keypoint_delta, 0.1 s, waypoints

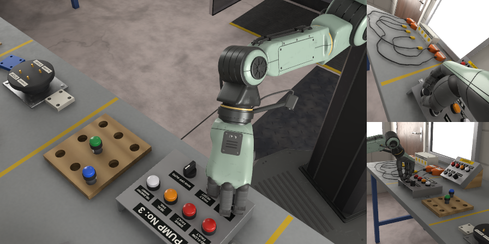R 98 657 430, 0 100 -2, -22 -2 -98, 22, tips 20 36 149, 31 77 150, 8 77 150, -13 50 72. Camera 723, 0 72 70, 100 0 0

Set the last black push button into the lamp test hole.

R500501498499499500501500508t499500500i500499500m500499499r500500500
